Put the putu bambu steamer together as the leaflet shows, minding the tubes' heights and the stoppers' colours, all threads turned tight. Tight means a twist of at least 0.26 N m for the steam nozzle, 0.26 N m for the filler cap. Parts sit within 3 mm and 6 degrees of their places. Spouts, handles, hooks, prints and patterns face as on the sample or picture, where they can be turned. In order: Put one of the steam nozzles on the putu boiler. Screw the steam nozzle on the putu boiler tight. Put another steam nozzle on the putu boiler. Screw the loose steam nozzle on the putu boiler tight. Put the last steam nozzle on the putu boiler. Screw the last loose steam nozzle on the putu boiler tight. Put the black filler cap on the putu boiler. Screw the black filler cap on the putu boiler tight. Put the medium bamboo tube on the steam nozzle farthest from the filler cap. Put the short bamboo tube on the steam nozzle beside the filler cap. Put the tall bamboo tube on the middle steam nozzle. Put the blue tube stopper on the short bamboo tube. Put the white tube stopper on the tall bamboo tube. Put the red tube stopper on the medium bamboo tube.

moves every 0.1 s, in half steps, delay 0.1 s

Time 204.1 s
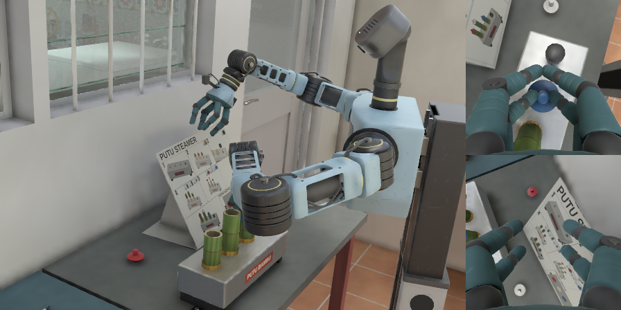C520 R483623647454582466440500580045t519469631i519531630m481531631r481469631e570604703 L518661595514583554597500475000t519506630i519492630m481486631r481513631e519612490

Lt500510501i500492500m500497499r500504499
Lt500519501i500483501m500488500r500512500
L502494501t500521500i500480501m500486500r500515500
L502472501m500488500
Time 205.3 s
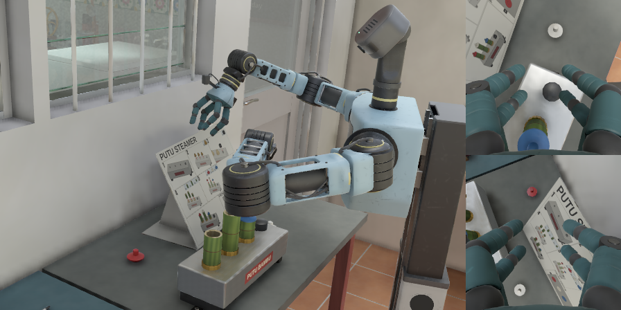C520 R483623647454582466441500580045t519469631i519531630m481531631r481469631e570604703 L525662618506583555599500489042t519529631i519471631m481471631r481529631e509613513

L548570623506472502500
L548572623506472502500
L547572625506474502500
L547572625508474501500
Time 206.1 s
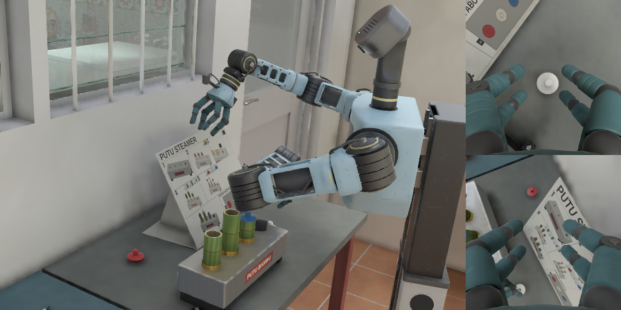C520 R483623647454582466441500580045t519469631i519531630m481531631r481469631e570604703 L538683656491581558599500515042t519529631i519471631m481471631r481529631e517630553

L510512520
hold
hold
hold
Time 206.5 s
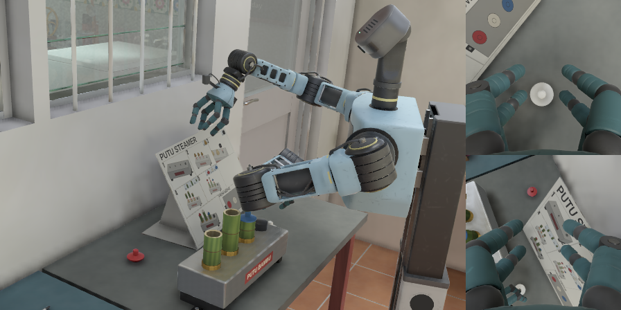C520 R483623647454582466440500580045t519469631i519531630m481531631r481469631e570604703 L539685659490580559599500517042t519529631i519471631m481471631r481529631e519632555

L501500498
hold
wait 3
L499518497t500495500i500505500m500505500r500495500
L497536497
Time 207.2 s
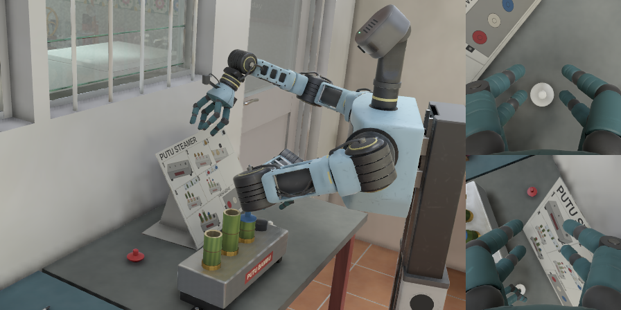C520 R483623647454582466440500580045t519469631i519531630m481531631r481469631e570604703 L539685659490580559599500517040t519528631i519472631m481472631r481528631e519632555

L497554497t500495500i500505500r500495500
L499562496t500495500i500505500m500505500r500495500
L499556496t500495500i500505500m500505500r500495500
L501546496t500495500i500505500r500495500
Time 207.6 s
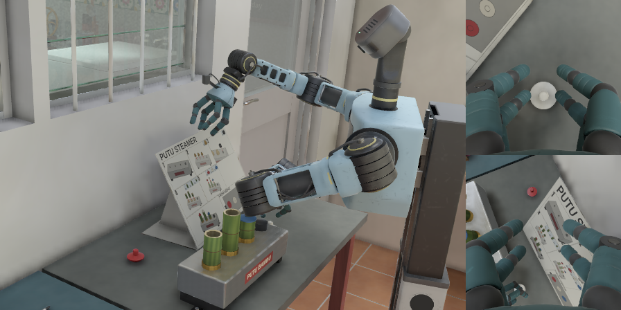C520 R483623647454582466441500580045t519469631i519531630m481531631r481469631e570604703 L539695659490580559599500517027t519521631i519478631m481478631r481522631e521636555

L501530498t500495500i500505500m500505500r500495500
L503522499t500495500i500505500m500505500r500495500
Lt500495500i500505500r500495500
Lt500495500i500505500m500505500r500495500
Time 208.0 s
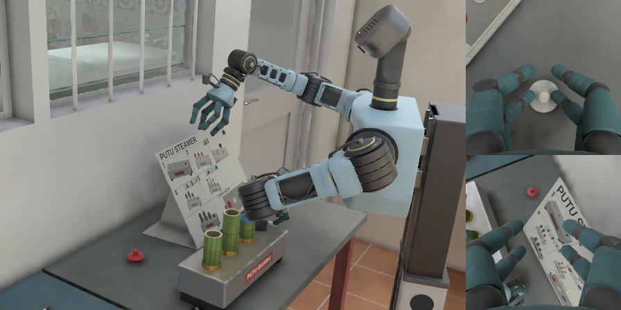C520 R483623647454582466440500580045t519469631i519531630m481531631r481469631e570604703 L539699659490580559599500517017t519516631i519483631m481482631r481517631e522637555

L501500498500498500500t500495500i500505500m500504500r500495500
Lt500495500i500505500m500504500r500495500
Lt500495500i500505500m500499500r500499500
Lt500495500i500505500r500500499
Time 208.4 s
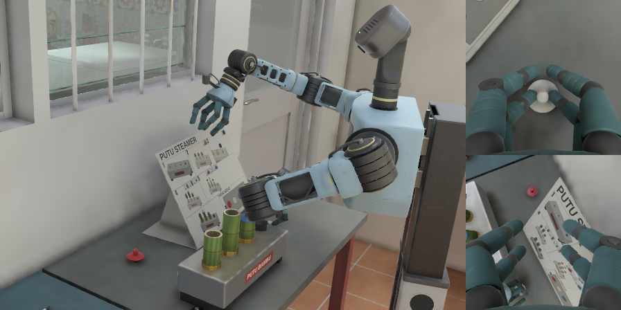C520 R483623647454582466440500580045t519469631i519531630m481531631r481469631e570604703 L539699659490580559598500518004t519509631i519489631m481485631r481514632e522638555

Lt500495500i500505500r500501500
Li500505500m500501500
Lt500498499i500502499m500504499r500496499
L501498496t500497498i500504498m500506498r500494498
hold
L501482496t500496498i500505498m500506498r500494498
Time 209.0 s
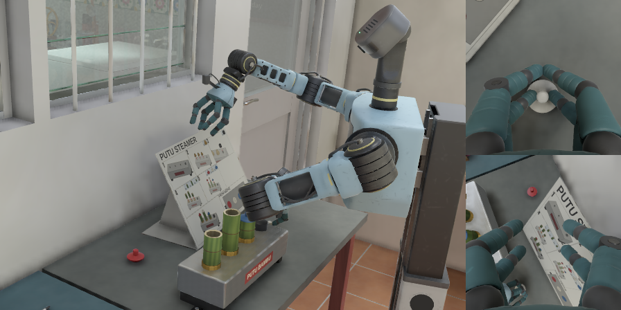C520 R483623647454582466440500580045t519469631i519531630m481531631r481469631e570604703 L539699659490580559598500518000t519505631i519492631m481485631r481513631e522638555

L501456498r500494498
L499416496500502500500
L499380489500504500500t500497499
L491360470500506500500
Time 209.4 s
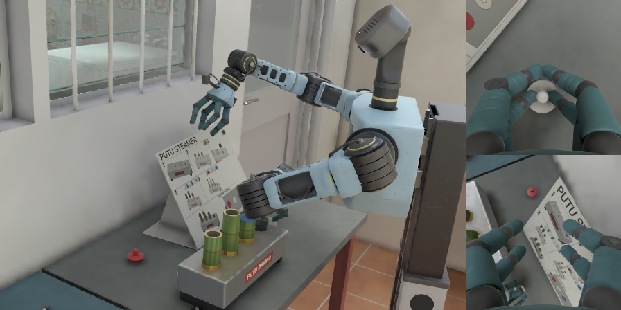C520 R483623647454582466440500580045t519469631i519531630m481531631r481469631e570604703 L538692659490580559598500517000t519505631i519493631m481485631r481513631e519633554

L479358443498508499500
L468372412498510499500
L456394384498510499500
L450414365500510500500
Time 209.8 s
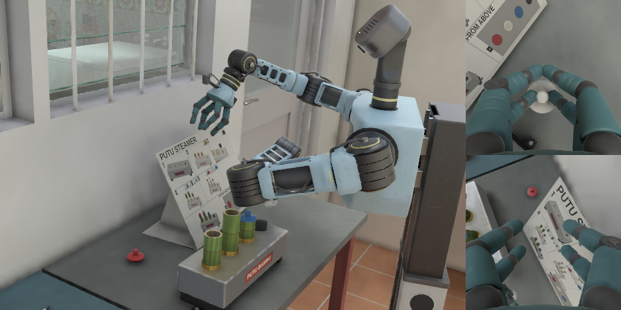C520 R483623647454582465440500580045t519469631i519531630m481531631r481469631e570604703 L535670650492580559599500513000t519505631i519493631m481485631r481513631e511623543

L446426356500510500500
L445432353500510500500
L445434353498510499500i500504498
L445434353498510499500
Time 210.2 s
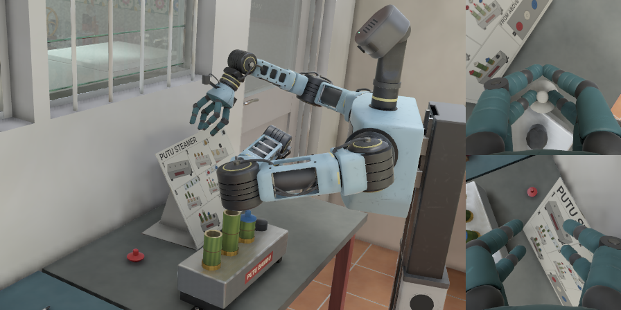C520 R483623647454582465440500580045t519469631i519531630m481531631r481469631e570604703 L527659630495580560600500508000t519505631i519493631m481485631r481513631e508617524

L445434353498510499500
L445434353500510500500
L445436353500510500500
L445438353500510500500t500498498
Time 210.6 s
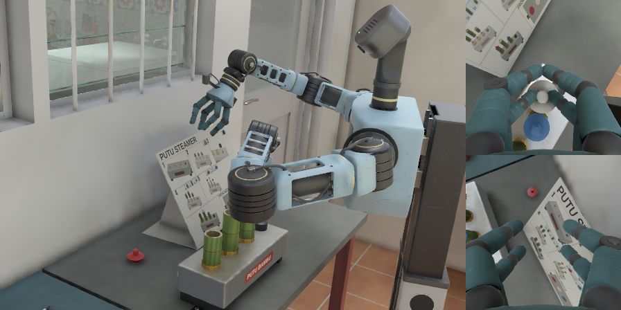C520 R483623647454582465440500580045t519469631i519531630m481531631r481469631e570604703 L517647604498580560600500502000t519505631i519492631m481485631r481513631e517609492

L445444353498510499500
L451462372499508497500t500498499
L462492403501506498500
L478512440
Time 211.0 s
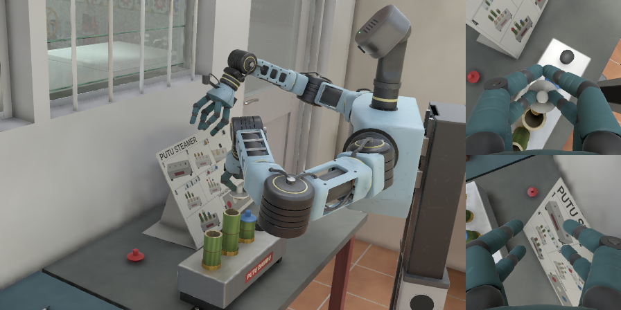C520 R483623647454582466440500580045t519469631i519531630m481531631r481469631e570604703 L508639582501580560600500497000t519506630i519493631m481485631r481513631e531606476

L489516469500502500500
hold
hold
hold
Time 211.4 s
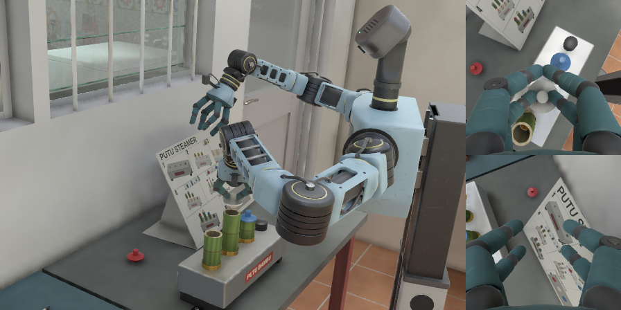C520 R483623647454582466440500580045t519469631i519531630m481531631r481469631e570604703 L506641576502580560600500496000t519506631i519493631m481485631r481513631e534606473

hold
Li500503498
Lt500498499
L504498501
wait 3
L502498501
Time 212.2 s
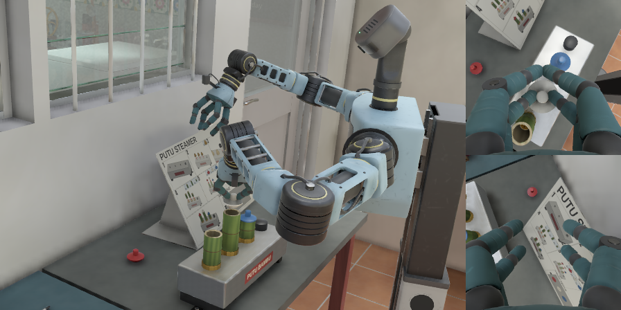C520 R483623647454582466440500580045t519469631i519531630m481531631r481469631e570604703 L506641576502580560600500496000t519505630i519492630m481485631r481513631e534606473

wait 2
L501512503498500499500
L503524503496500499500
L503530503
L504528501
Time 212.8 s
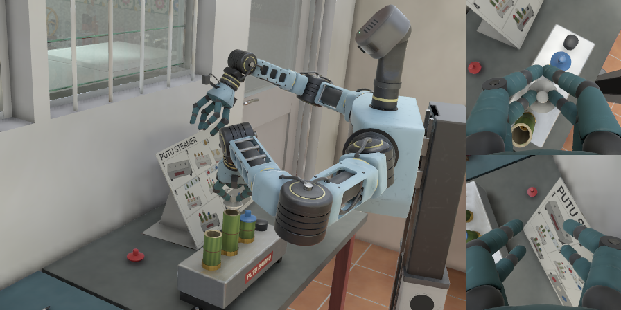C520 R483623647454582466441500580045t519469631i519531630m481531631r481469631e570604703 L506643577503581559600499496000t519505630i519492630m481485631r481513631e534607474

L502524501
L502522501
L503520499
L503522499
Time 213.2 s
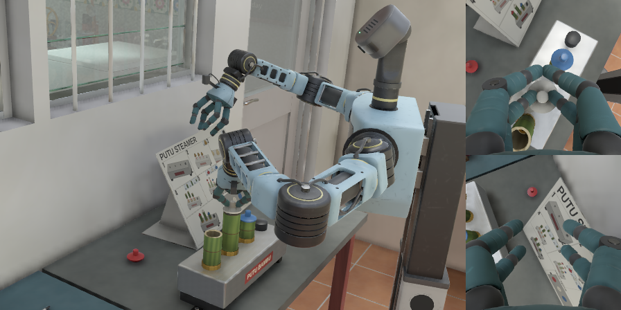C520 R483623647454582466440500580045t519469631i519531630m481531631r481469631e570604703 L506647577503581559600500496000t519505630i519492630m481485631r481513631e533608474

L502524501
L502522501
L502520501
Lm500506499
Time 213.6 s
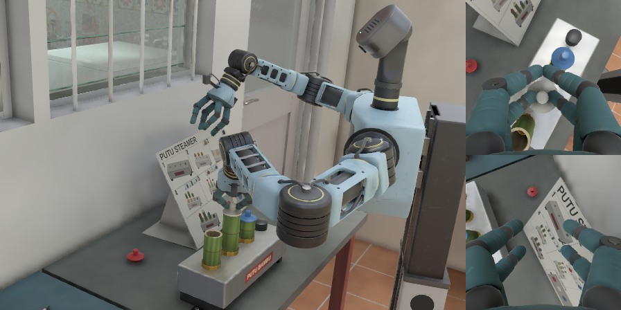C520 R483623647453582466440500580045t519469631i519531630m481531631r481469631e570604703 L506648577502581559600500496000t519505630i519492630m481485630r481513630e534608474

L502514501e497496503
L502508501
L502504501
L502500501
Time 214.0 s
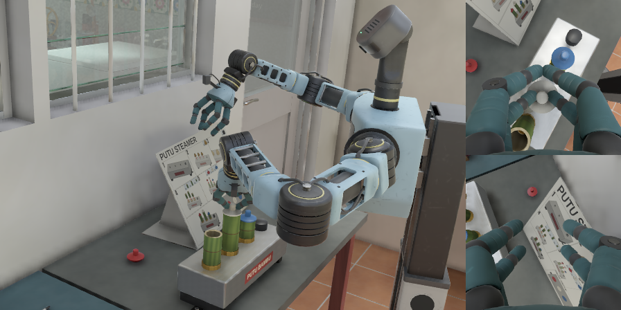C520 R483623647454582466441500580045t519469631i519531630m481531631r481469631e569604703 L506648577502581558600500496000t519505630i519492630m481485630r481513630e533608474

hold
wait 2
Lt500501500i500501500m500504499r500496499
L502500501501498498500t500511501i500491501m500497500r500504500
Lt500521501i500481501m500489500r500512500
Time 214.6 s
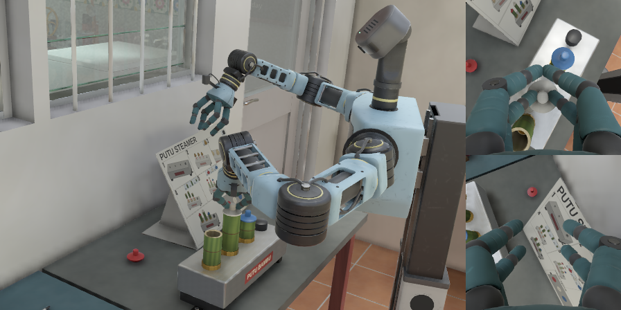C520 R483623647454582466440500580045t519469631i519531630m481531631r481469631e570604703 L506648577503581559600500496000t519507631i519492630m481485631r481513631e533607474

L502494501500500500500t500522500i500479500m500486500r500515500
L503470499i500484500m500488500
L499444502499500502500i500492500
L475428511498492499500t500502500
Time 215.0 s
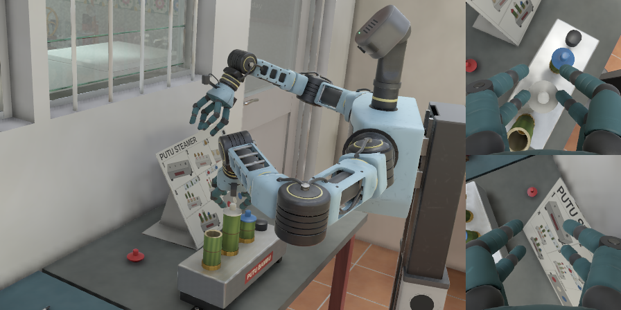C520 R482623647454582466440500580045t519469631i519531630m481531631r481469631e570604703 L506646577503581558600499496041t519529631i519472631m481473631r481527631e533607474

L446434522498482499500m500499500
L415480533496474499500t500499500i500501500
L396532541496470501500i500501500
L386574545496468501500
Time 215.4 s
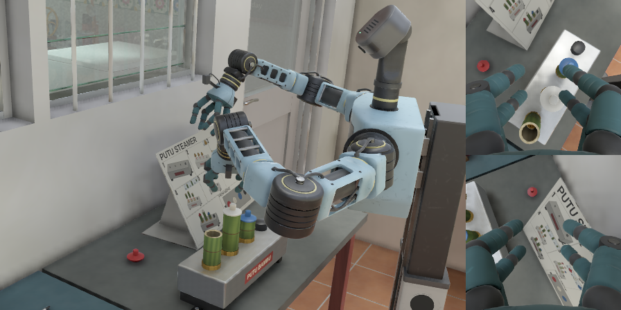C520 R483623647453582466441500580045t519469631i519531630m481531631r481469631e570604703 L499638580499582558600499504043t519530631i519471631m481471631r481529631e528605478

L384594546497466501500
L384602544497464501500
L385604542499464504500e455532572
L384604544499464504500
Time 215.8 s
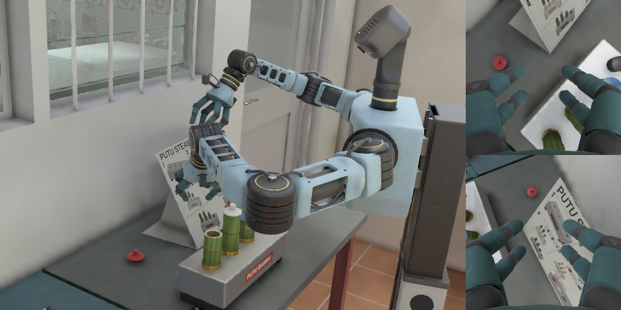C520 R482623647454582466441500580045t519469631i519531630m481531631r481469631e570604703 L480650587490583555598498521041t519529631i519471631m481471631r481529631e520610489

L384604544501464504500
L385604542501466504500
L388604541501466504500
L395596539503470505500
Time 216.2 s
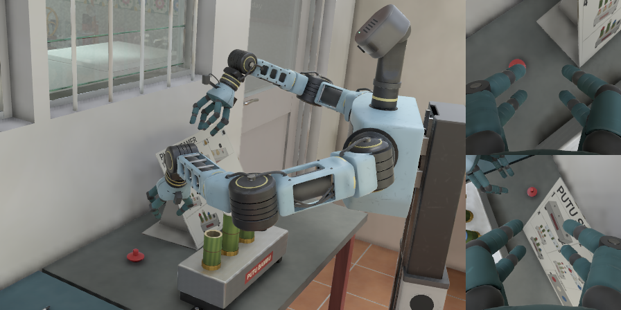C520 R483623647454582466441500580045t519469631i519531630m481531631r481469631e570604703 L461667595479583552592498539041t519529631i519471631m481471631r481529631e513616502

L404588536503474505500
L425570528503480505500
L446550518501486504500
L470530509
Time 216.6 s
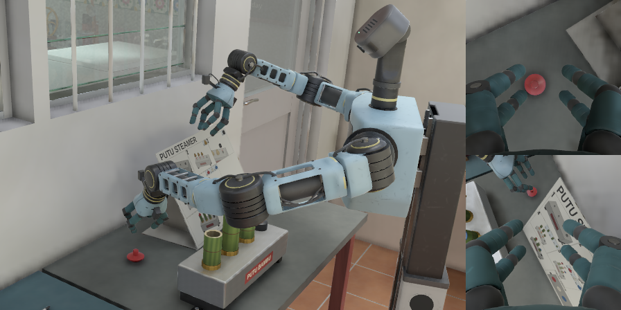C520 R483623647454582466441500580045t519469631i519531630m481531631r481469631e570604703 L443682601471582549585498553041t519529631i519471631m481471631r481529631e510623520

hold
hold
hold
hold
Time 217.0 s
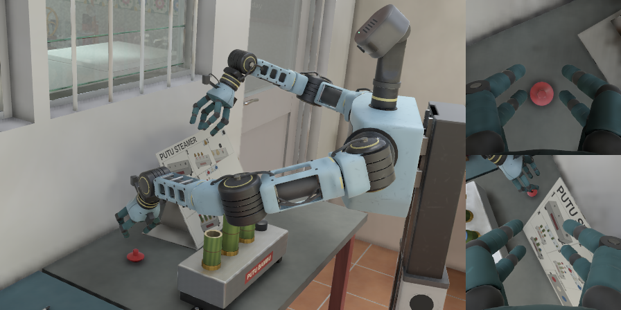C520 R483623647454582466440500580045t519469631i519531630m481531631r481469631e570604703 L440685602469582548583499555041t519529631i519471631m481471631r481529631e510624522

hold
L501516496t500495500i500505500m500505500r500495500
L501534496499498502500
L501554496t500495500i500505500r500495500
L501560496t500495500i500505500m500505500r500495500
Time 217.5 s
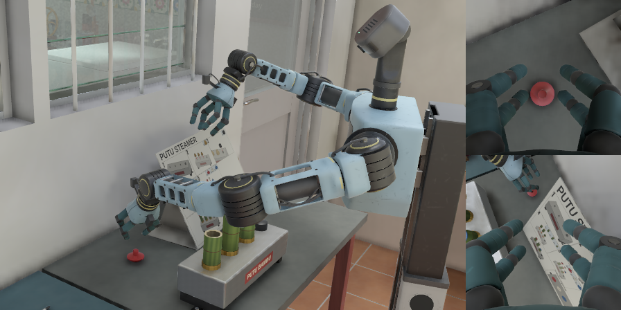C520 R483623647454582466441500580045t519469631i519531630m481531631r481469631e570604703 L440687602469582548583500555035t519526631i519474631m481474631r481526631e510625522

L503556499t500495500i500505500m500505500r500495500
L503546499t500495500i500505500m500505500r500495500
L503532499t500495500i500505500m500505500r500495500
L503520499t500495500i500505500m500505500r500495500
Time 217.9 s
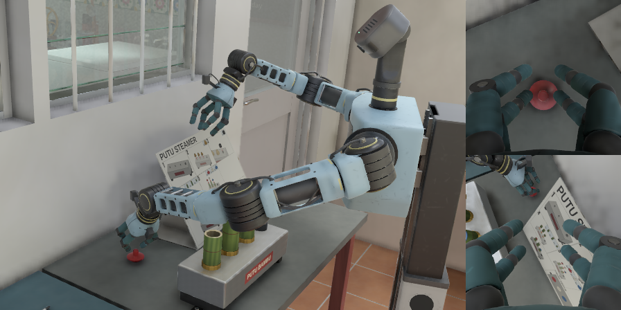C520 R483623647454582466441500580045t519469631i519531630m481531631r481469631e570604703 L440697602468582547583500556024t519520631i519480631m481479631r481521631e511629526

Lt500495500i500505500m500505500r500495500
L503504499t500495500i500505500m500505500r500495500
L503500499t500495500i500505500m500505500r500495500
Lt500495500i500505500m500505500r500495500
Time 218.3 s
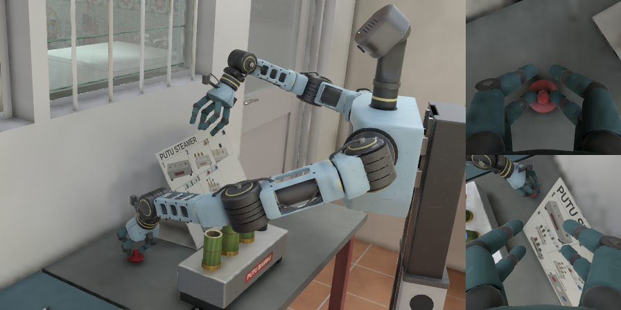C520 R483623647454582466440500580045t519469631i519531630m481531631r481469631e570604703 L440699602468582547583500556012t519514631i519485631m481485631r481515631e512630527

Lt500495500i500505500m500499500r500501500
Lt500495500i500505500r500501500
Lt500495500i500505500
Lt500499500i500501499m500502499r500497499
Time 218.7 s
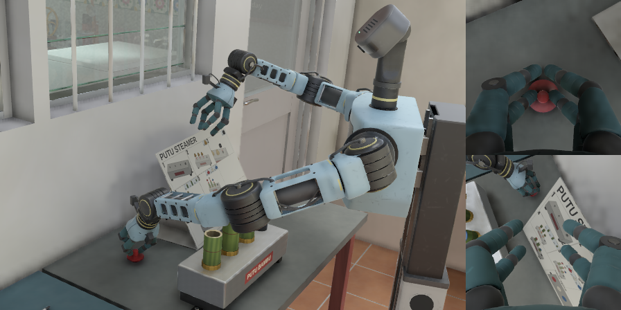C520 R483623647454582466440500580045t519469631i519531630m481531631r481469631e570604703 L440699602468582547583500556000t519507631i519492631m481484631r481515632e512630527

Lt500498498i500505497m500508497r500492497
Lt500494496i500510494m500513495r500487495
L503496499t500491495i500515492m500517493r500483492
L503482497t500497499i500505498m500508498r500492498
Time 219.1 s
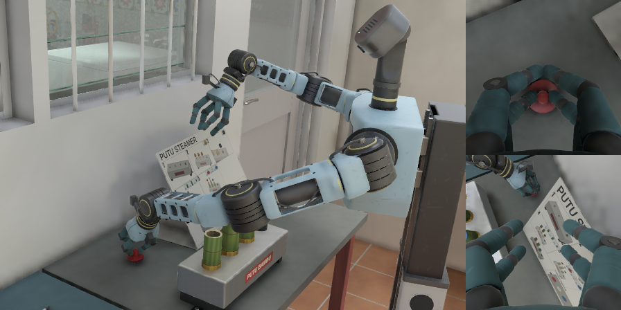C520 R483623647454582466440500580045t519469631i519531630m481531631r481469631e570604703 L440699602468582547583500556000t519506630i519493630m481486631r481513631e512630527

L505456497t500499500i500502500m500505499r500495499
L514428490500502500500t500501500
L529406476500508500500t500500499i500502499r500495498
L551398460500512500500
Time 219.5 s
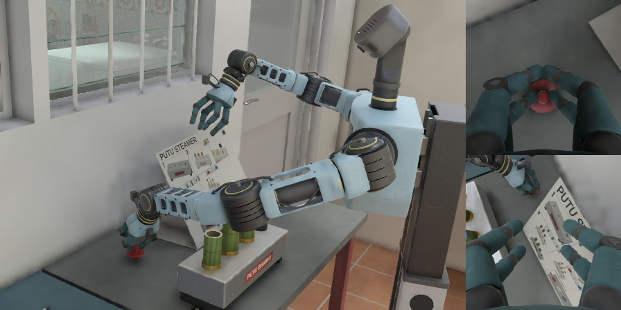C520 R483623647454582466440500580045t519469631i519531630m481531631r481469631e570604703 L440693601468582547583501556000t519507630i519493630m481486631r481513631e511626521

L569398445501516498500t500498500i500503499
L583402435499518497500t500498500
L592404425499520497500
L600402421499522497500
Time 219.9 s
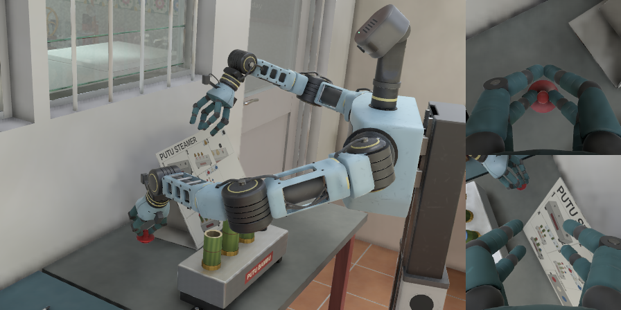C520 R483623647454582466440500580045t519469631i519531630m481531631r481469631e570604703 L451676593471582550587501549000t519507630i519493630m481486631r481513631e513619503

L605402417499524497500
L607400417499524497500
L608402415499526497500
L605400417501526498500
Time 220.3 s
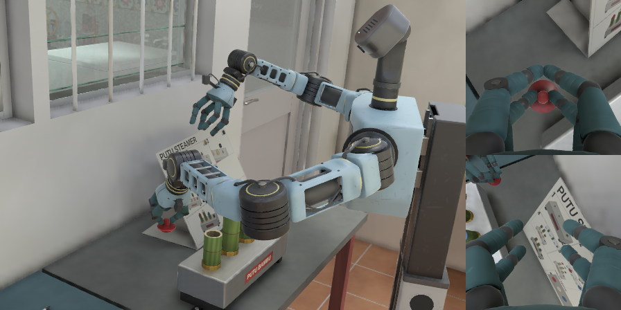C520 R483623647454582466440500580045t519469631i519531630m481531631r481469631e570604703 L467661580478582552592501538000t519507630i519493630m481486631r481514631e523612485

L605402417501526498500
L608412415501524496500
L612432415501522498500
L598470427501520498500
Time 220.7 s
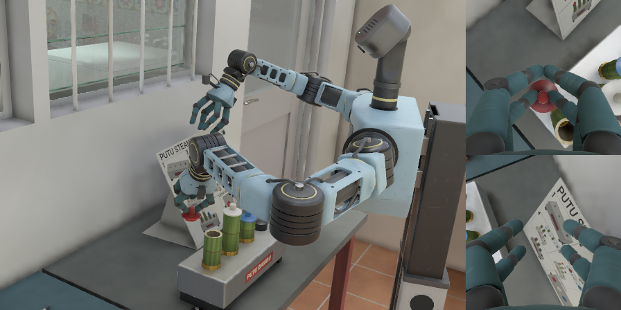C520 R483623647454582466440500580045t519469631i519531630m481531631r481469631e570604703 L484646566485582555597501526000t519507630i519493630m481486631r481514631e537606471

L567512450501516498500
L533534475
L511530493
L503516499501504498500
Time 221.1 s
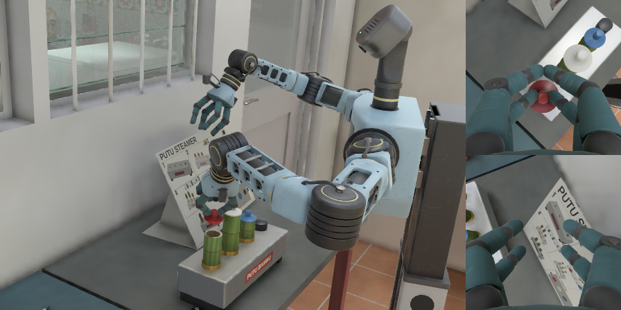C520 R483623647454582466440500580045t519469631i519531630m481531631r481469631e570604703 L494646558489582557598500518000t519507630i519493630m481486631r481514631e546605466

hold
hold
hold
hold
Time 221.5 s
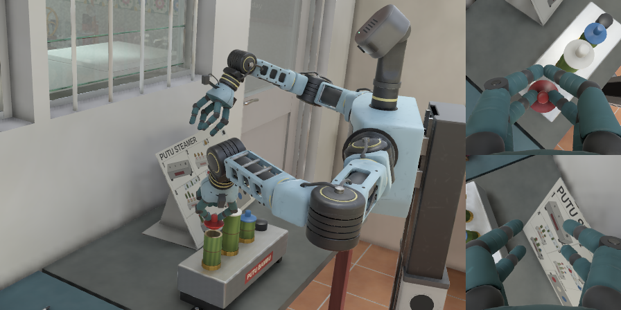C520 R483623647454582466440500580045t519469631i519531630m481531631r481469631e570604703 L494648558490582557599500517000t519507630i519493630m481486631r481514631e546605466

hold
L501510503498500499500
L501522504
L503528503
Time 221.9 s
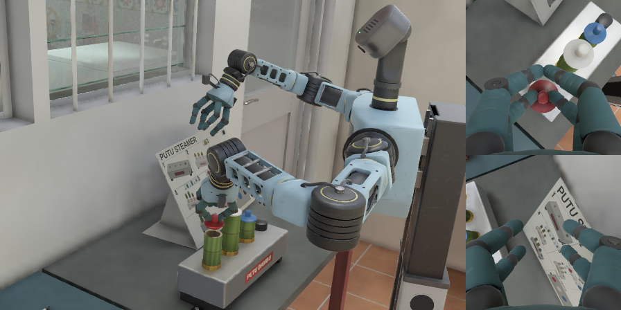C520 R483623647454582466440500580045t519469631i519531630m481531631r481469631e570604703 L494648558491582557599500517000t519507630i519493630m481486631r481514631e546605466

L502528501
L502522501
L502520501
L502520501
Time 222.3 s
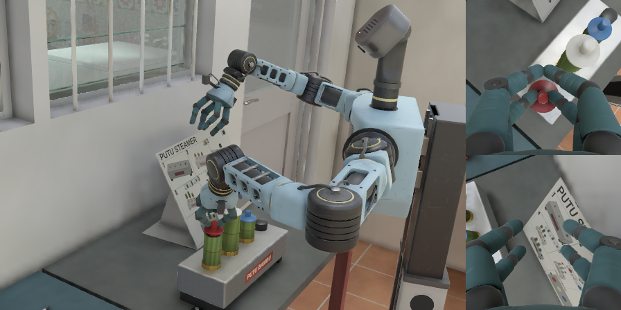C520 R483623647454582466440500580045t519469631i519531630m481531631r481469631e570604703 L494652559491582556599499517000t519507630i519493630m481486631r481514631e545606467

L502522501
L502522501
L502522501
hold
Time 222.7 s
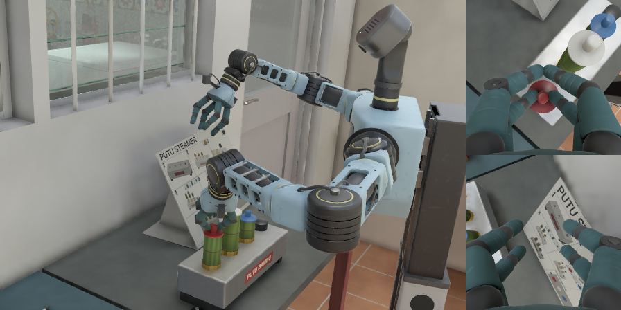C520 R483623647453582466440500580045t519469631i519531630m481531631r481469631e570604703 L494655559490582556599500517000t519507630i519493630m481486631r481514631e545606467

L502518501
L502514501
L502508501
L502504501
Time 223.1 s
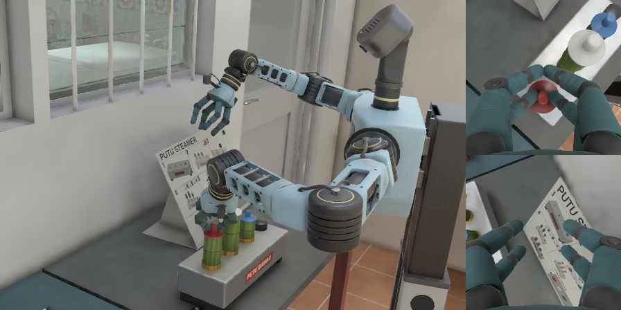C520 R483623647453582466441500580045t519469631i519531630m481531631r481469631e569604703 L494655559490582556599500517000t519507630i519493630m481486631r481514630e545606467

L502500501501500498500
hold
hold
hold
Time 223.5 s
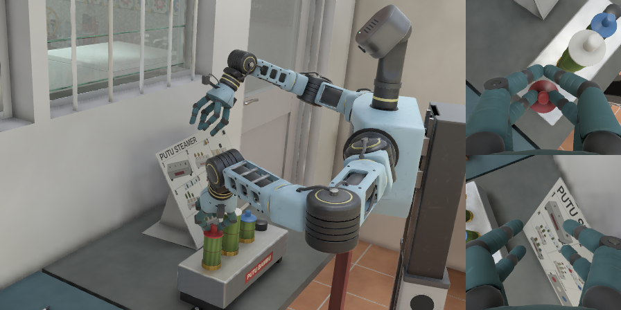C520 R483623647454582466440500580045t519469631i519531630m481531631r481469631e570604703 L494655559491582556599500517000t519507630i519493630m481486631r481514631e545606467

Li500502499m500504499
L504500501501498498500t500506501i500494501m500498500r500502500
Lt500520502i500480502m500485501r500514501
L502494501500500500500t500527501i500471501m500477500r500523500
L502472501t500525500i500474500m500479500r500521500
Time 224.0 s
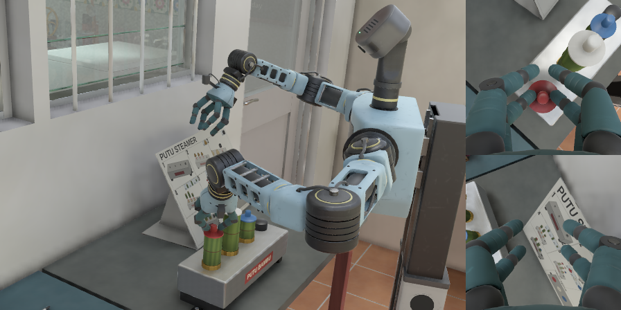C520 R483623647454582466440500580045t519469631i519531630m481531631r481469631e570604703 L494655559491582556598499518029t519524632i519478632m481475632r481524632e545606467

L503446503499500502500
L507420511500490500500t500506499
L511406523500482500500i500497499
Re497500501 L514404534500474500500e477482511
